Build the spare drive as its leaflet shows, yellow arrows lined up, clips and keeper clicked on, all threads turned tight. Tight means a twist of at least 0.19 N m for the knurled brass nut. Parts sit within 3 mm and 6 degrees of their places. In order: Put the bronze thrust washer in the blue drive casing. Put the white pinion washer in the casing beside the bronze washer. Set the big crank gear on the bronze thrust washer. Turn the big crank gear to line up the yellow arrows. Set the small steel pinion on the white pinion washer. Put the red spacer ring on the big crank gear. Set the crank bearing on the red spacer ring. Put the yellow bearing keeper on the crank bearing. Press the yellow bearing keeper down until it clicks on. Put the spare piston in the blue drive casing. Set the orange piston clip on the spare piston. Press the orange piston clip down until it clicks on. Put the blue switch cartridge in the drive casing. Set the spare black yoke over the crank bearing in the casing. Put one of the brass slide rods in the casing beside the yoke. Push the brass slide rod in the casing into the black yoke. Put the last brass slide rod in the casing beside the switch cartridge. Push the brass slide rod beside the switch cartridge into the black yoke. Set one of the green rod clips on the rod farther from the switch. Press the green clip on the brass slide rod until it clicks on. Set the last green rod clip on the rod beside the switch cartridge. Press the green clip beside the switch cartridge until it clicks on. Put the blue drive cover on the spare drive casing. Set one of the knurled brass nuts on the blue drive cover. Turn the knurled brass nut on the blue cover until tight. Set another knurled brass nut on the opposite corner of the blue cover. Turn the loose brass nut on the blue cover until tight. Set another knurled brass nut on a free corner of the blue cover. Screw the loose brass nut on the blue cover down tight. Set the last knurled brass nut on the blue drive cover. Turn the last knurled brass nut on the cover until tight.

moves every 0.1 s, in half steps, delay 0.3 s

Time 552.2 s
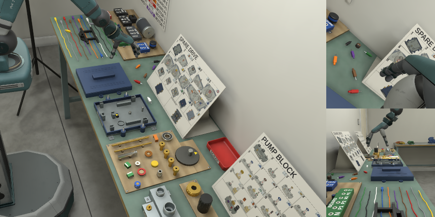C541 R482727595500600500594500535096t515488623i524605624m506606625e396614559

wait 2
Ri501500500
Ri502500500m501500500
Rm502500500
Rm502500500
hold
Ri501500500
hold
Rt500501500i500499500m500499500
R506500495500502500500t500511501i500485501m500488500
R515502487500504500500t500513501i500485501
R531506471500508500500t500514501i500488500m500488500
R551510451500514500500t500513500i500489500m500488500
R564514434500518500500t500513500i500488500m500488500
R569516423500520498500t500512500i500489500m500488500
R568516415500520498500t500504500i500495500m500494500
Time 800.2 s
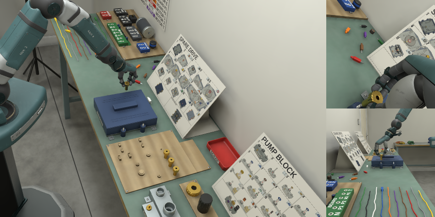C541 R488747568502600501577498564016t515530624i524562625m506562626e423628510

R502512500498496498500
R502514500
R500512500t500508498i499497499m500495498
R500506500
Rt500507498
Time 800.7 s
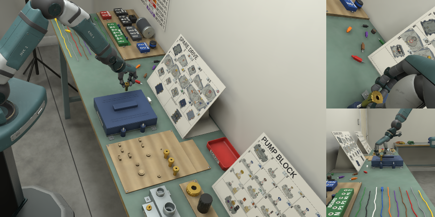C541 R488748569503600500575498566016t515530624i524562625m506561626e424629510

hold
hold
R500502500t500508498
R500506500t500509498i500496499
R500508500500502500500t500510498
R502508500
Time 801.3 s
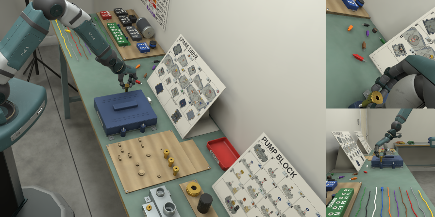C541 R489750569503600500575497566017t515529624i524562625m506561626e425630511

Rt500509498
R500500500500500500500t500508498i499497499
Rt500506498m500496498
Rt500506499i499498500
Rt500505499m500497499
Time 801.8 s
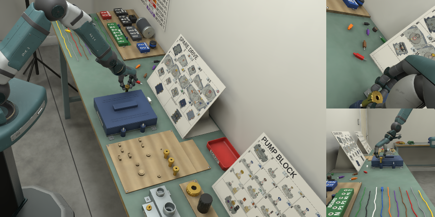C541 R489752569503600500576498565016t515530624i524562625m506561626e426631512

R500504498t500508498m500496498
R500506498t500507499m500496499
R500506500t500505499m500497499
R500506500t500504499i500498499
Rt500503499i500499499
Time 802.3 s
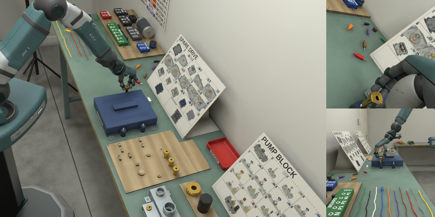C541 R489752569503600500576498565017t515529624i524562626m506562626e426631512

Rm500497499
hold
Rt500506499i499497500m500496499
hold
Rt500502500i500499500m500499500
Rt500498500i500501500m500501500
Rt500496500i500504500m500503500
Rt500495500i500505500m500505500
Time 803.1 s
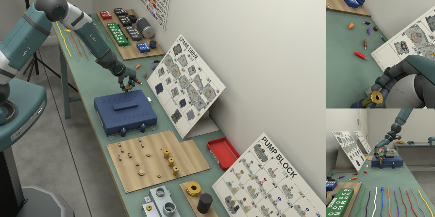C541 R489753569503600500576497565018t515529625i524562626m507562626e426631512

Rt500497500
Rt500499500m500504500
Rm500502499
hold
hold
hold
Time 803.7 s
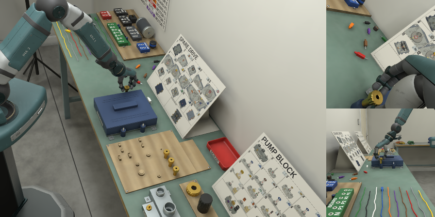C541 R489753569503600500576498565028t515525625i524568626m507568626e426631512

hold
R502498500499506508500
R504496502496510517500
R506496501492514523500
R506496501491516527500
R506496501489520529500
R506494501489520529500
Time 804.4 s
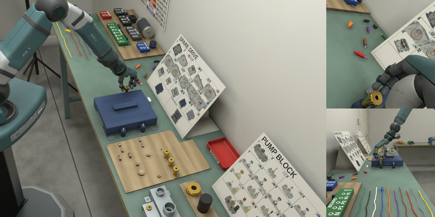C541 R489753569497600499578503563028t515525625i524568626m507569625e427632512

R508494501489520527500
R508494499487522527500
R508494501485522528500
R506496501485522528500
R506498499484522526500
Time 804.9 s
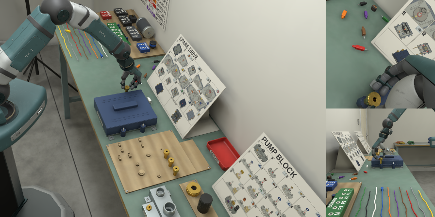C541 R490751569472596492583528547028t515525625i524568626m507569625e430635514

R506498499484522524500
R506496499486518519500
R504498502489514515500
R502498500493508509500
R500500500
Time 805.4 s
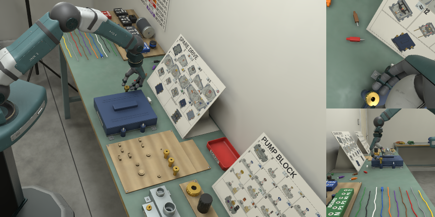C541 R490750569448585488581553525028t515525625i524568626m507569625e436644518

hold
hold
R501500488500542500500
R502500476500584500500
R495498468500604500500
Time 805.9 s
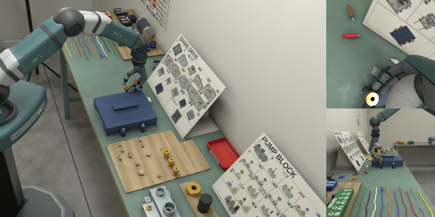C541 R491750569441580488578560516028t515525625i524568626m507569625e438648519

R483500473500596500500
R481502492500560500500
R485504510500528500500
R485504510500548500500
R480502502500586500500i500499499
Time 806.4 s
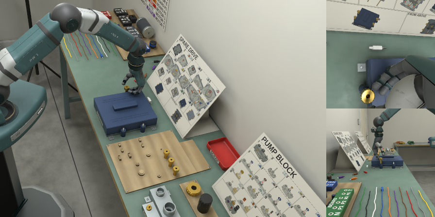C541 R489750565446580526572560466028t515525625i524568626m507569625e436641515

R474502503500608500500
R475502508500612500500i499497499
R477500516500614502500
R482502524500614502500i498495499
R491500529500614500500i499494499
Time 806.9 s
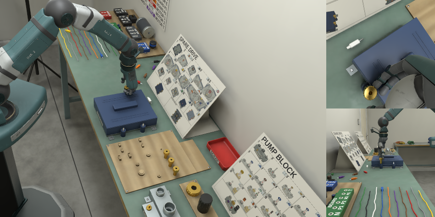C541 R486750567476580555532560427030t515525625i525571626m507569625e430636514

R497500530500606500500i499493499
R502500522500568500500i499493499
R503500512500526500500i499492499
Ri500493499
hold
